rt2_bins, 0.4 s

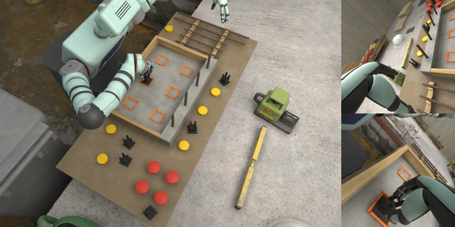R 392 -14 258, -1 -8 -100, 0 100 -8, 32, tips 12 16 105, 18 60 106, 3 60 105. L 587 345 432, 0 0 -100, -82 57 0, 81, tips 13 10 103, 18 -89 104, 3 -90 105. Base. Camera 844 -593 1217, -22 41 -88, 88 48 0

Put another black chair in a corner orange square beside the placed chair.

0 139 109 167 128 128 128 85 129 124 128 128 133 128 128 133 128 128 128 128 128 128 128 0 128 128 128 128 128 128 128 128 128 128 128 128
